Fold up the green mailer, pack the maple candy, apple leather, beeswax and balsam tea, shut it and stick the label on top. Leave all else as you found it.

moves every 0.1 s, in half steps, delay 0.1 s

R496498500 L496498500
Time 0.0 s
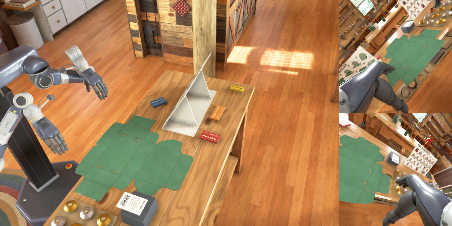C541 R352737481500600500575500433096t515488623i521606624m504606625r487607622l472604602e288731453 L379740571500600500425500567096t515512623i521394624m504394625r487393622l472396602e355750634

R498494500 L496494500
R498482500e500482500 L498480500e500482500
R496464500e498466500 L498464500e500466498
R496452500e500456500 L496452500e502454500
R496446500e502452500 L496446500e510452494
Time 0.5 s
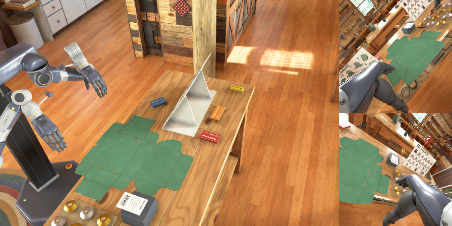C541 R352730481500600500575500433096t515488623i521606624m504606625r487607622l472604602e288724453 L379733571500600500425500567096t515512623i521394624m504394625r487393622l472396602e355743634

R498450500e502454500 L498450500e508456496
R498458500e500460500 L498458500e502460498
R496460500e500462500 L496460500e500462500
R496464500e498464500 L496462500e496462504
R496476500e496472498 L496474500e490474504
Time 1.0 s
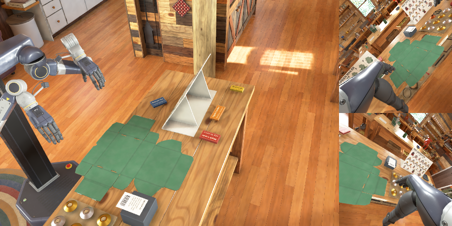C541 R352718481500600500575500433096t515488623i521606624m504606625r487607622l472604602e288712453 L379721571500600500425500567096t515512623i521394624m504394625r487393622l472396602e356731634

hold
hold
hold
hold
hold
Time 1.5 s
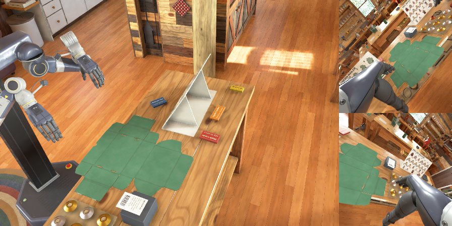C541 R353718481499600500575500433096t515488623i521606624m504606625r487607622l472604602e288711453 L379720571500600500425500567096t515512623i521394624m504394625r487393622l472396602e355730634

B501502503
B506508515
B513518532
B519528547
B522534557
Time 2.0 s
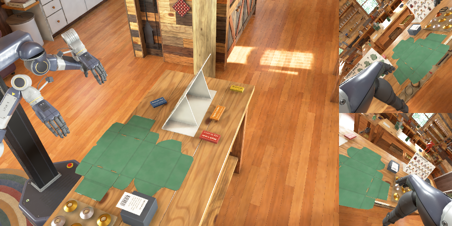C541 R366717491500600500580500440096t515488623i521606624m504606625r487607622l472604602e305711458 L385719582500600500420500560096t515512623i521394624m504394625r487393622l472396602e357730644

B523536561
B522534558
B518527547
B512518531
B505507514
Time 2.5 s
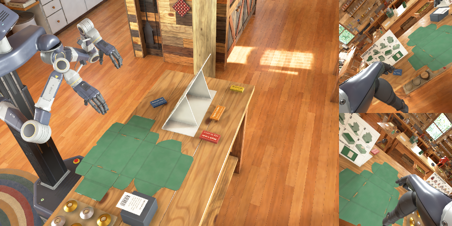C541 R397718520499600499590500457096t515488623i521606624m504606625r487607622l472604602e342711475 L399720614499600499410500543096t515512623i521394624m504394625r487393622l472396602e357730667

hold
hold
hold
hold
R504500506
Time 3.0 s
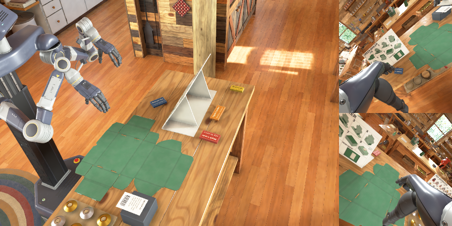C541 R397717520500600500590500457096t515488623i521606624m504606625r487607622l472604602e343711475 L397720613500600500410500543096t515512623i521394624m504394625r487393622l472396602e357730668

hold
hold
hold
Rm500499500
Ri498500500m500485500r500492501l500499501
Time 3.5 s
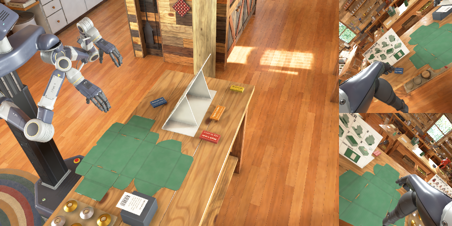C541 R397717520500600500590500457096t515488623i521606624m504606625r487607622l472604602e343711475 L398720613500600500410500543096t515512623i521394624m504394625r487393622l472396602e357730668

Ri496500500m500453485r500462496l502480507
Ri495500500m501445465r502437471l505448498 L498500500
Rm502459453r502447450l507438471
Ri498500500m502483465r502474452l505459452
Rr501496473l502487464
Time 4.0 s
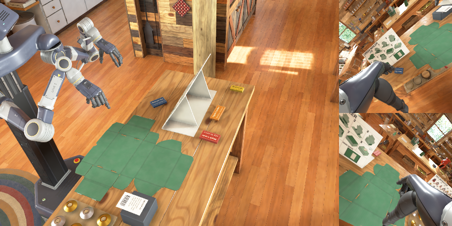C541 R397717520500600500590500457072t515488623i516604624m506545580r490540576l479538578e343711475 L398720614500600500410500543096t515512623i521394624m504394625r487393622l472396602e357730668

Rm501499495l500500483
R498500500
Rr500500499l500501497
R496504500500498500500
R496510502502494502500
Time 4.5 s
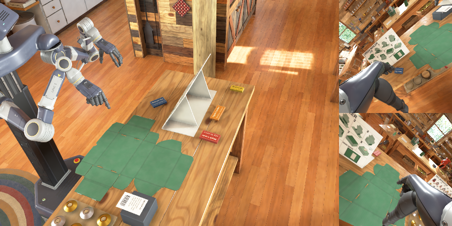C541 R397718520500600500590500457072t515488623i515606624m507544575r490540566l478539560e343711475 L398720614500600500410500543096t515512623i521394624m504394625r487393622l472396602e357730668

R496516502504490502500e494524500
R494524504504486504500e492534502
R492532506506484504500e488542502
R490536508508480502500e482548500
R488540510508478502500e478556502
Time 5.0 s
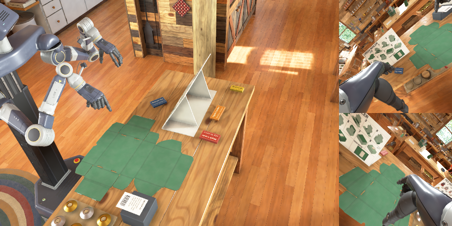C541 R396726522496600504595505471072t515488623i515606624m507544575r490540566l478539560e340721475 L398720614500600500410500543096t515512623i521394624m504394625r487393622l472396602e357730668

R488544510510474502500e474562505
R486548510512474500500e468568509
R484548510512474498500e460572511
R482546510512472496500e456574515
R478546510514472492500e450576521
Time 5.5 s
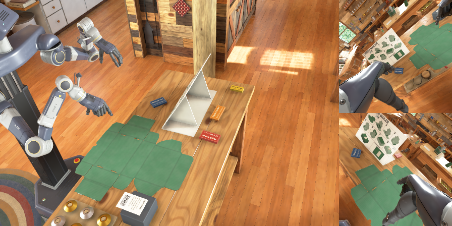C541 R393739526494599513600507496072t515488623i515606624m507544575r490540566l478539560e330739478 L398720614500600500410500543096t515512623i521394624m504394625r487393622l472396602e357730668

R478546508514476490500e441576525
R476544506512478488500e437572531
R476540504512480484500e431568537
R476538500512482482500e427564540
R474536495510486482500e425556546
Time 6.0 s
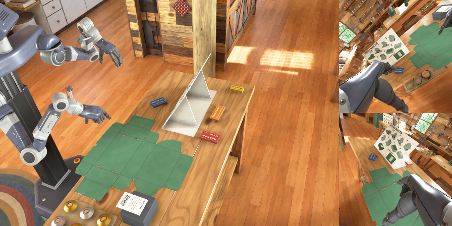C541 R387750527502597525598493518072t515488623i515606624m507544575r490540566l478539560e312759487 L398720614500600500410500543096t515512623i521394624m504394625r487393622l472396602e357730668

R472534493506490482500e425550550
R472530489504494480500e425542552
R472528485502496480500e425536554
R472526483500500480500e427526556
R472526481498502482500e431520557
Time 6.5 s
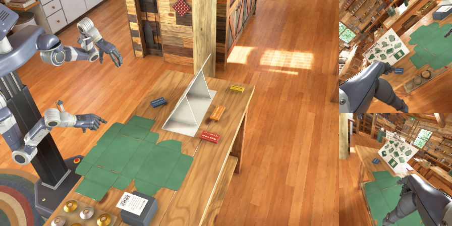C541 R381759525518594529594475522072t515488623i515606624m507544575r490540566l478539560e291770501 L398720614500600500410500543096t515512623i521394624m504394625r487393622l472396602e357730668

R470524479496504484500e437512557
R470522479494506486500e441506555
R470520477492506488500e447500551
R472518479492506490500
R474516481492506492500
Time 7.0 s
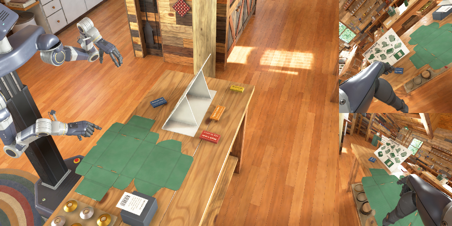C541 R374765519532592523591464519072t515488623i515606624m507544575r490540566l478539560e274772516 L398720614500600500410500543096t515512623i521394624m504394625r487393622l472396602e357730668

R476514484492506494500
R478510486494504496500
R482508488496504498500
R486506490496504498500
R490504494
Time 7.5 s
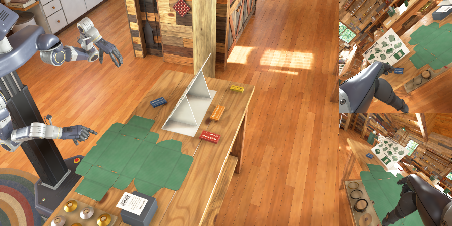C541 R370768515536592517591461517072t515488623i515606624m507544575r490540566l478539560e267770524 L398720614500600500410500543096t515512623i521394624m504394625r487393622l472396602e357730668

hold
hold
hold
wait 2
R494498500
hold
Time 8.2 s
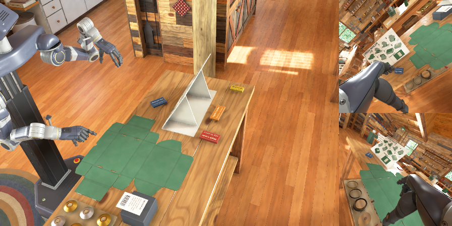C541 R369768515536592516591461517072t515488623i515606624m507544575r490540566l478539560e266770525 L398720614500600500410500543096t515512623i521394624m504394625r487393622l472396602e357730668

hold
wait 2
L496502500500500502500
L496508504
L494514506502498504500
L492518508502498508500e484504506
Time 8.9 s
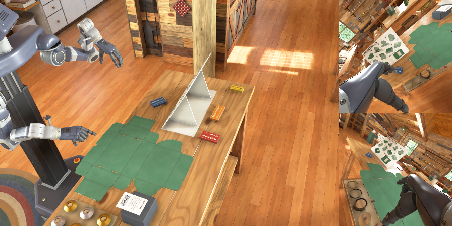C541 R369768515536592516591461517072t515488623i515606624m507544575r490540566l478539560e266770525 L397722615498600500410498543096t515512623i521394624m504394625r487393622l472396602e356732668

L490524510500498510500e476506508
L488532512500496512500e472512505
L486536512502496514500e472516505
L482542514502498514500e466516503
L478546514500496516500e458520503
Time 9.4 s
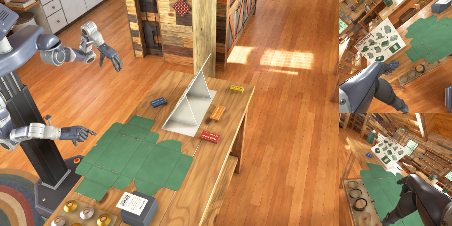C541 R369768515536592516591461517072t515488623i515606624m507544575r490540566l478539560e266770525 L394731618485599501409486540096t515512623i521394624m504394625r487393622l472396602e348735669

L474550513498496518500e454520501
L470554511498498520500e452522499
L466558509498498522500e450522497
L462558505496496522500e446524493
L458560501494498522500e444526489
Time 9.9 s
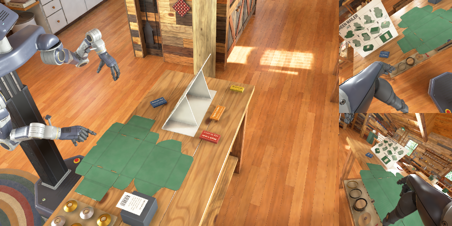C541 R369768515536592516591461517072t515488623i515606624m507544575r490540566l478539560e266770525 L385747621466594496413470538096t515512623i521394624m504394625r487393622l472396602e334742668

L454560495492500524500e444530485
L450560489488500524500e440528481
L448558481486500522500e439528475
L447556473484500522500e441528469
L447552465482502520500e445528465
